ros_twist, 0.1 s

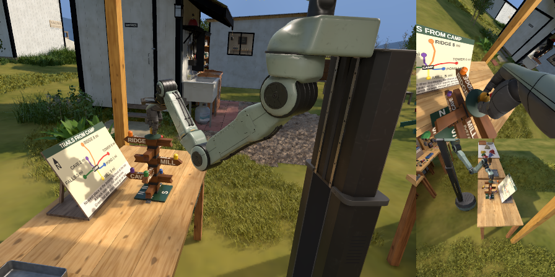R 509 -557 354, 4 -6 -100, 41 -91 7, 10, tips 20 35 148, 21 76 150, 8 54 75, -14 51 67. Base. Camera 341 668 740, -8 -94 -33, -100 7 5

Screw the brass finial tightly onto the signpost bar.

twist: {linear: {x: 0.000, y: 0.000, z: 0.000}, angular: {x: 0.00, y: 0.00, z: 0.00}}
gripper: {position: 0.000}
thumb: {thumb_x: 0.000, thumb_y: 0.000, thumb_z: 0.000}
index: {index_x: 0.000, index_y: 0.000, index_z: 0.000}
middle: {middle_x: 0.000, middle_y: 0.000, middle_z: 0.000}
ring: {ring_x: 0.000, ring_y: 0.000, ring_z: 0.000}
cmd_vel: {linear: {x: 0.000, y: 0.000}, angular: {z: 0.00}}
